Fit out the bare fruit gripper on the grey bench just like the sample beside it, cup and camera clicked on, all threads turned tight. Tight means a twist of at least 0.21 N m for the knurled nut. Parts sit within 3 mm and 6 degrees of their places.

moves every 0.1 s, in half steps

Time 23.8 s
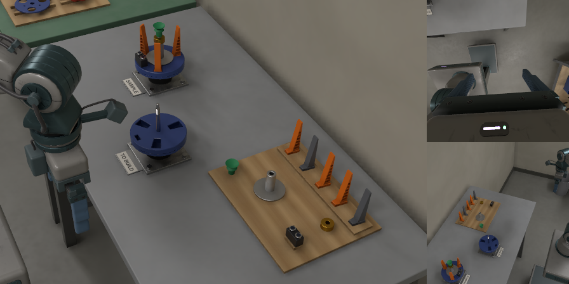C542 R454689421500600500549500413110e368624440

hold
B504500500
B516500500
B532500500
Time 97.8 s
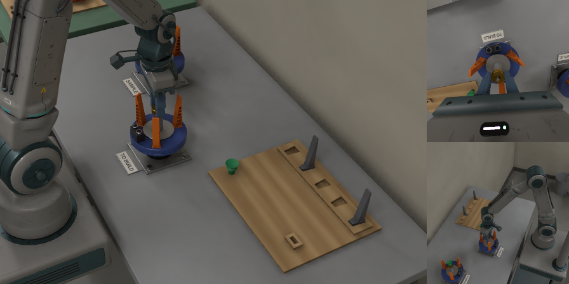C542 R478747547500600500463500593029e442626495

R500502500500524500500
R500502500500552500500
R500502500500584500500
R500502500500608500500
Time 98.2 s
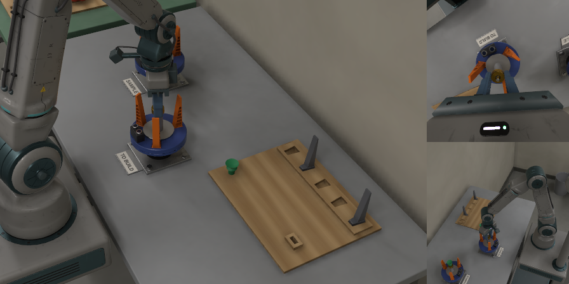C542 R478747547500600500496500600029e442626495

R500502500500618500500
R500502498500620500500
R500502498500618500500
R500502498500618500500
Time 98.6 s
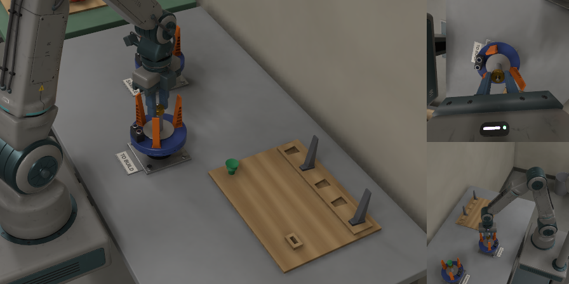C542 R478747547500600500571500571029e440626497

R500502498500618498500
R500502498500618500500e486500511
R500502498500618500500
R500502498500618500500
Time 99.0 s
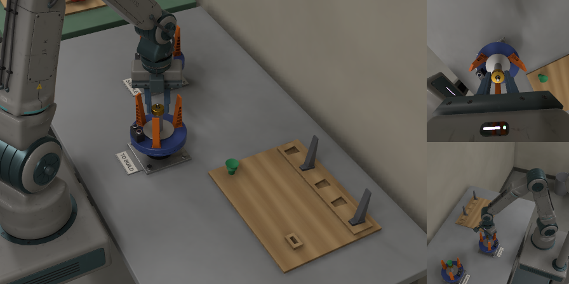C542 R478747547500600500600500496029e438626499

R500500498500618500500
R500500498500616500500
R498500498500616500500
R498500498500616500500
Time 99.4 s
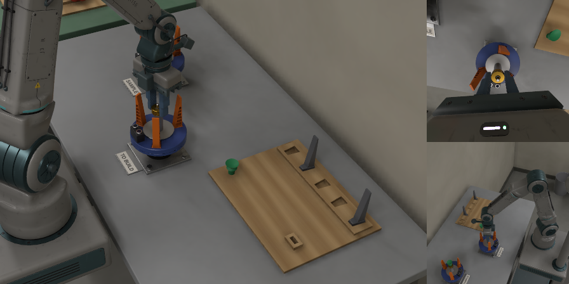C542 R478747547500600500566500424029e436626500

R498500498500618500500
R498500500500618500500
R498500500500618500500
R498500500500616500500
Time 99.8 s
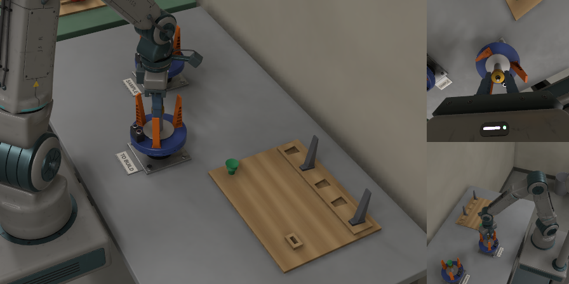C542 R478747547500600500489500401029e434626502

R498500500500616500500e485502515
R498500500500616500500
R498500500500618500500
R500500500500618500500
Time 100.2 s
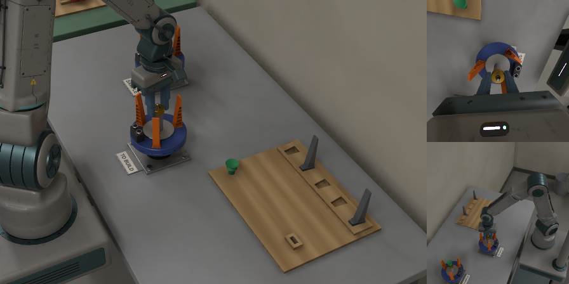C542 R478747547500600500420500440029e431627504

R500500500500616500500
R500500500500600500500
R500500500500572500500
R500500500500542500500
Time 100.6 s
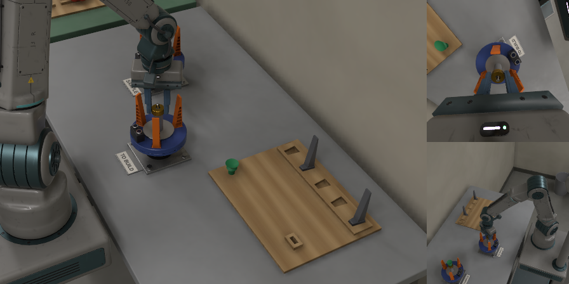C542 R478747547500600500400500505029e429627507

R500500500500518500500
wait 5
R500502500
hold
hold
R500502500500500500510
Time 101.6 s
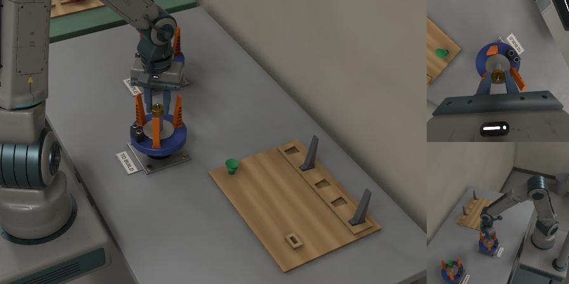C542 R478747547500600500401500513029e429627507

R500502500500500500509
hold
hold
R500500500500492500500
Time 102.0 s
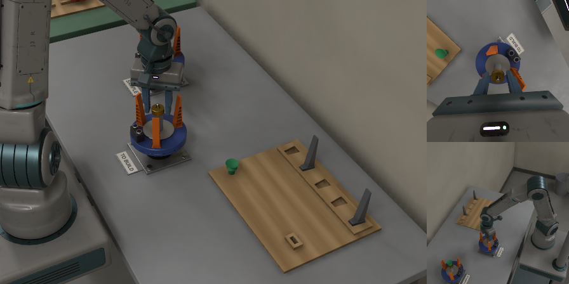C542 R478747547500600500401500513038e429628507

R500500500500476500500
R500500500500448500500
R500500498500414500500
R500500500500390500500
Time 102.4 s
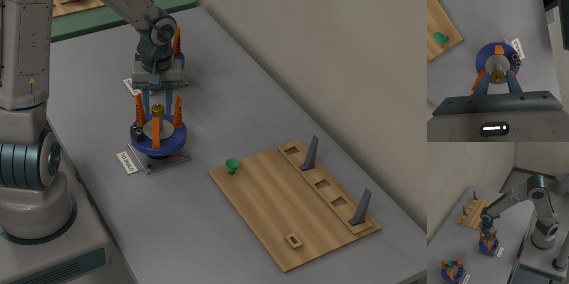C542 R478747547500600500402500478038e430627506

R500500500500382500500
R500500500500382500500
R500500498500382500500
R500498500500382500500
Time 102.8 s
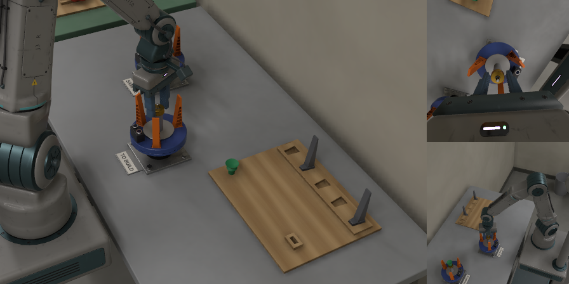C542 R478748546501600500450500413038e433627503

R500498500500382502500
R500500500500380502500
R500502500500380500500
R500500500500382500500
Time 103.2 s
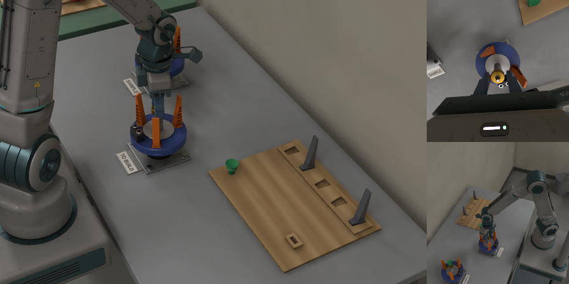C542 R478748547500600500531500405038e436626501

R500500500500382500500
R502500500500382500500e505500497
R500500500500382500500
R498498500500382500500
